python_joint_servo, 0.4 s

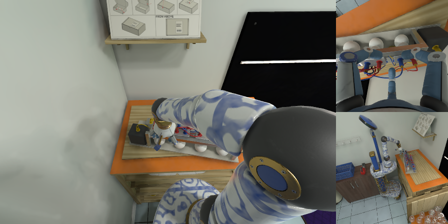R joints -25 -2 4 130 -13 40 -2, 390 140 1057, 27 -2 -96, 74 65 19, 46, tips 0 -31 133, 27 15 133, -27 15 132. Torso joints 571. Base. Head -3 46. Camera 20 147 1597, 70 -4 -72, -5 -100 0
arm.servo_j([-0.429, -0.040, 0.076, 2.274, -0.232, 0.692, -0.030])
arm.gripper.move(0.046)
arm.move_thumb(0.000, -0.031, 0.133)
arm.move_index(0.027, 0.015, 0.133)
arm.move_middle(-0.027, 0.015, 0.132)
torso.move(0.571)
base.move(0.000, 0.000, 0.000)
head.move(-0.052, 0.800)

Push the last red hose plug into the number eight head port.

arm.servo_j([-0.419, 0.029, 0.070, 2.319, -0.280, 0.616, -0.102])
arm.move_index(0.026, 0.015, 0.133)
arm.move_middle(-0.027, 0.015, 0.133)
head.move(-0.052, 0.801)
